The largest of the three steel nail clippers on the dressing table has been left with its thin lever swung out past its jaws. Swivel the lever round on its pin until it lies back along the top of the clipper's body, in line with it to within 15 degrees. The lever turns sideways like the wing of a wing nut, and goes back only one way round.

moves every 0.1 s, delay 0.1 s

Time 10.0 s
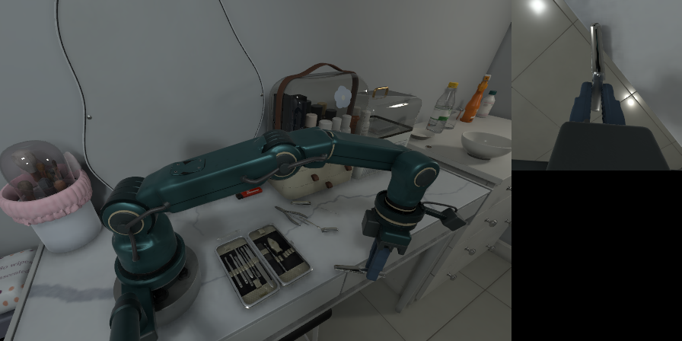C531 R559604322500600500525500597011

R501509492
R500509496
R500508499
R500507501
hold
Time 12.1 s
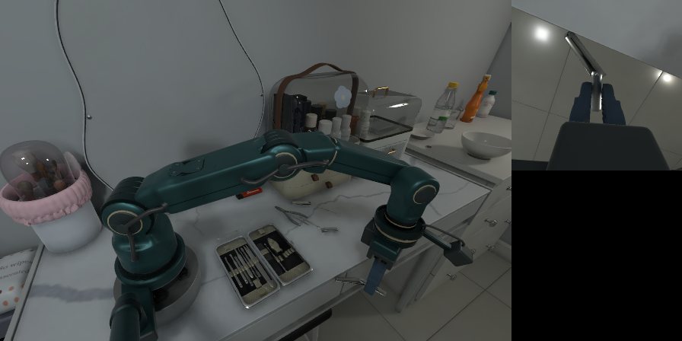C531 R558608318501600499576500565011

R496500501501529501500
R495500502501528500500
R495500502502528500500
R495500502502528501500
R495499503502528501500
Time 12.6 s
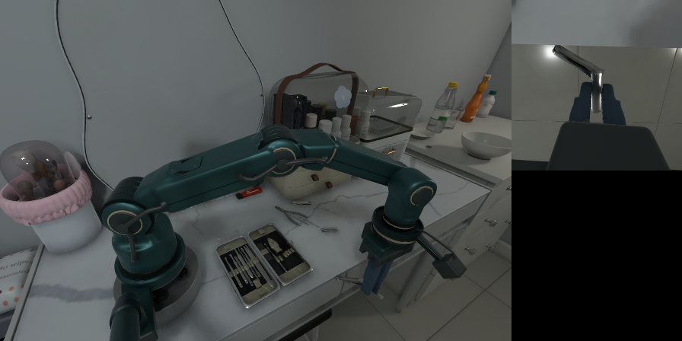C531 R557608318501600499594499534011

R495499503501528501500
R495499503501528501500
R494500503501528501500
R495499504501528501500
R495499504501526500500
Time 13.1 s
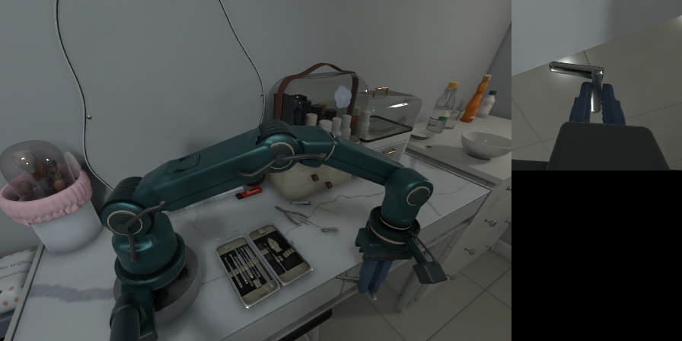C531 R555608317500600499600500498011

R496499504501523500500
R496500503502516500500
hold
hold
R499500503501502501500
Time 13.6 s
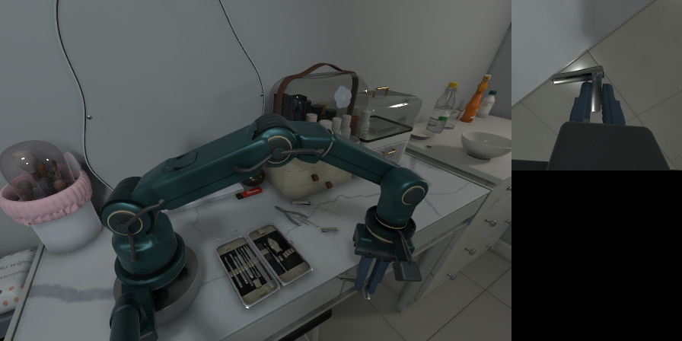C531 R554608318501600499597499475011

hold
hold
hold
hold
R501498500502501498500
R503496498504501495500
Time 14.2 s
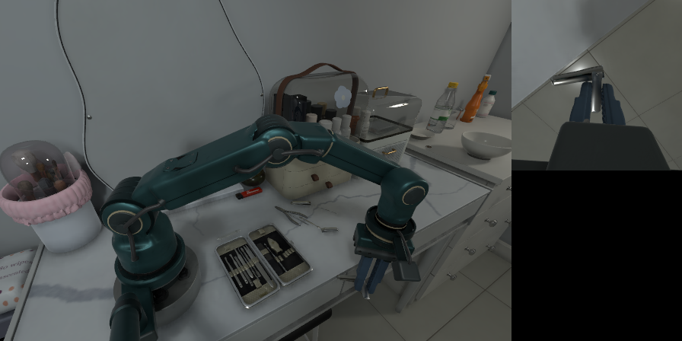C531 R554608318501600499597499474011

R502491498506502490500
R500488499507504487500
R493487509505510488500
R487489521503516493500
R482494532501521497500
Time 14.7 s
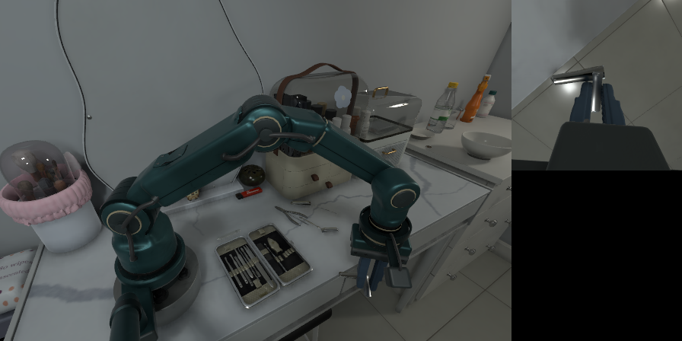C531 R554604319514599506594489467010

R479499538501523500500
R478503540501524500500
R479506538501524500500
R485507528500518500500
R492507516500510500510
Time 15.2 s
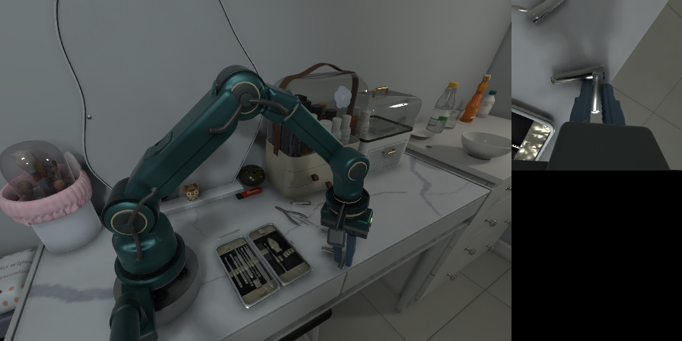C531 R546604333517599502579487440010

R497504507501504500505
hold
hold
hold
R499494500
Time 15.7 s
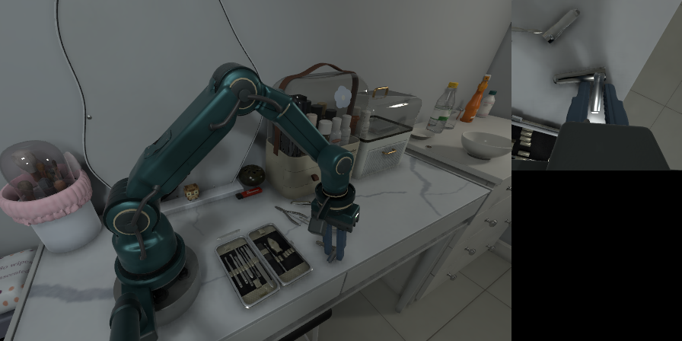C531 R544606336517599501575488435015

R498489500500501501516
R496488500500507502500
R496492502501513503518
R495496503501519504500
R495498503502521505517
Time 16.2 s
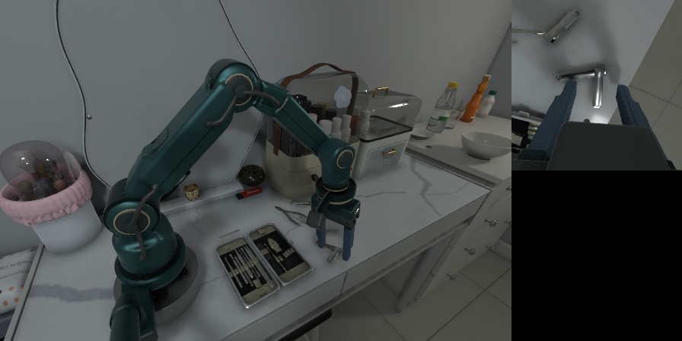C531 R543602336515599500570490429049

R495499503502522505500
R495500503502522505514
R495501504502522505500
R495502504502522505500
R495502504503522505500
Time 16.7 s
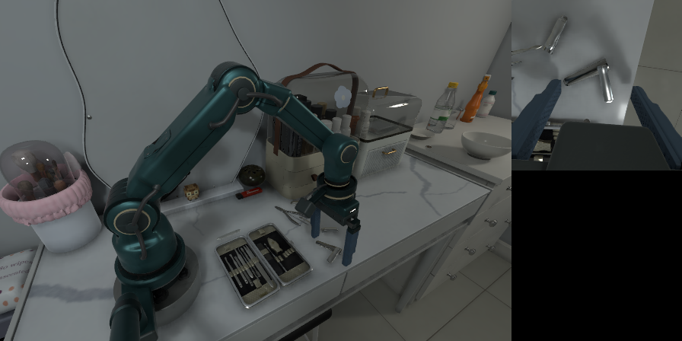C531 R541602338508600499546496411080

R495502503503521505500
R496502502502515504500
hold
R499501500500504501500
hold
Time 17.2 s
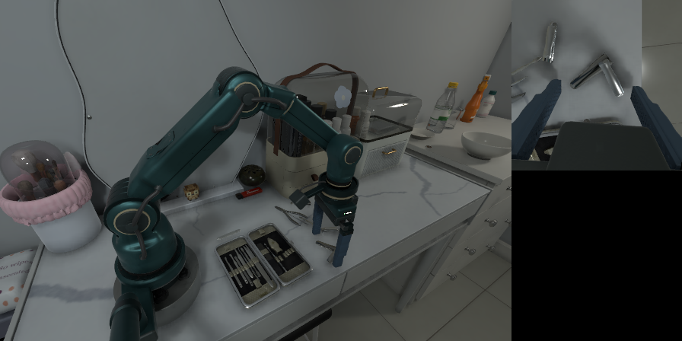C531 R540603339503600501526500403080

R500500500
hold
hold
R500505500500503500500
R499510499500506500500
R499511499500506500500
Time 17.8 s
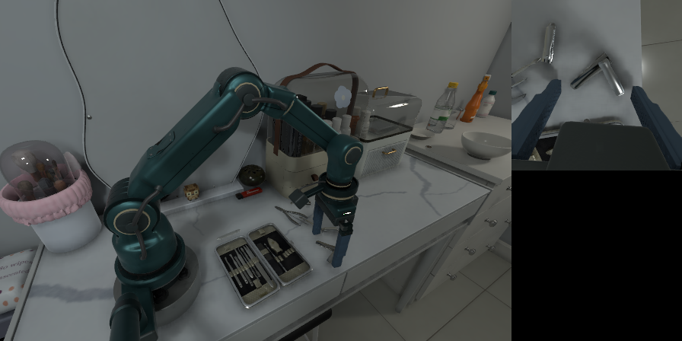C531 R540604339503600501523500403080

R500509499
hold
hold
hold
R500500500500500500492
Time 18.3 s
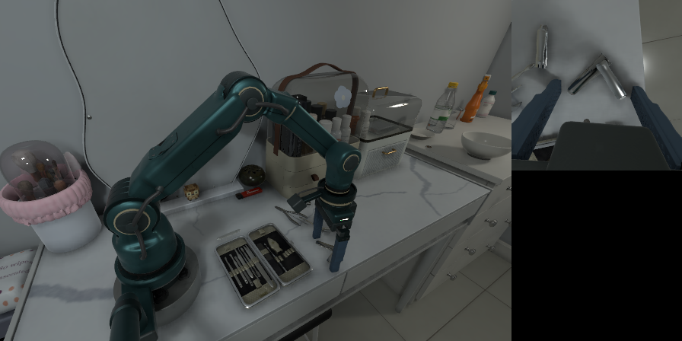C531 R540606338503600501519500402080

hold
hold
hold
R500500500500500500491
hold
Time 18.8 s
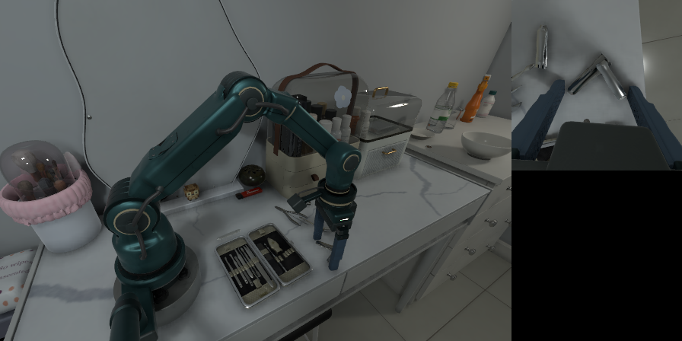C531 R540606338503600500519500402066

R500500500500500500491
hold
R500500500500500500491
hold
R500500500500500500491
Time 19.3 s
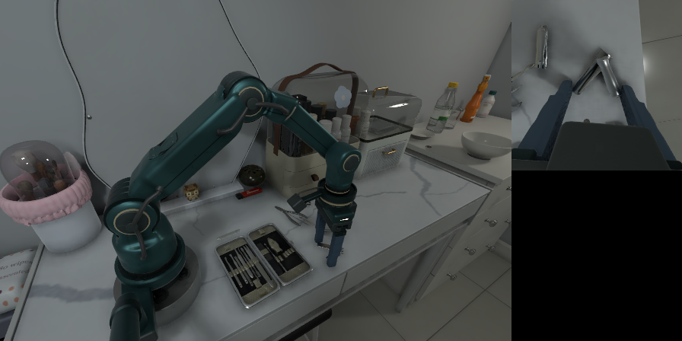C531 R540606338503600500519500402055

hold
R500500500500500500491
hold
R500500500500500500491
hold
